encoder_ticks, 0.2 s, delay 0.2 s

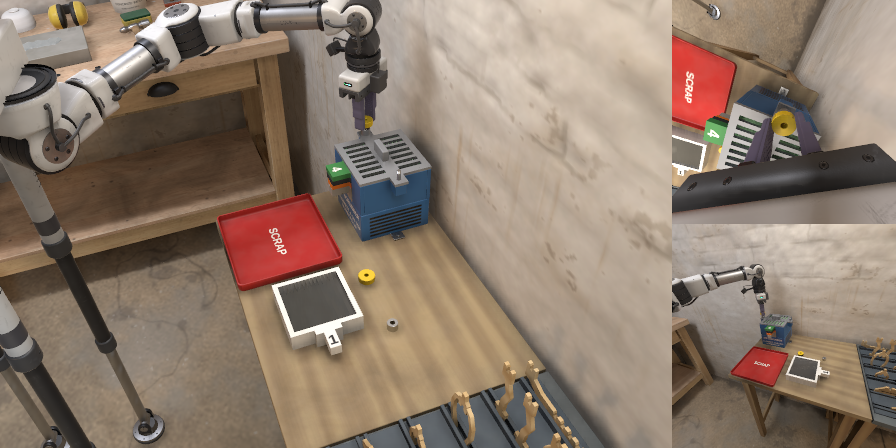R joints -51 99 86 75 -97 -96 -163, 832 136 184, 0 0 -100, 67 74 0, 30. Torso joints 689. Base. Camera 653 -978 865, 7 76 -65, 99 -14 -6
1470,3169,3028,2898,941,958,198,30,689,0,0,2048

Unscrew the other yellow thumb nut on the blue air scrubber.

1471,3159,3016,2898,953,949,548,45,690,0,0,2048
